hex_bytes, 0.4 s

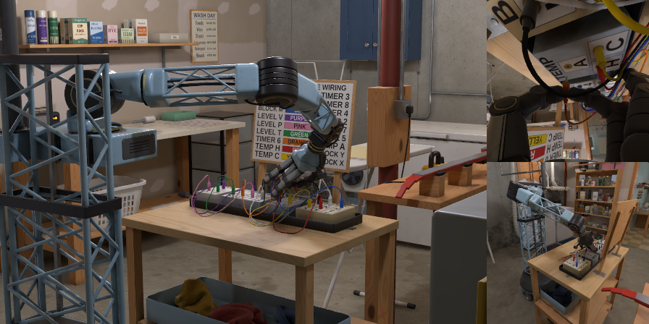R 176 497 2493, -33 81 48, -88 -8 -47, 4, tips 0 -17 159, 30 94 177, 0 10 161, -30 106 172. Base. Camera 607, 0 16 99, 100 1 0

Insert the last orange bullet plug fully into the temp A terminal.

80A80A807800800800FFF8007A885080080F80180087F8878007DA81C800800800
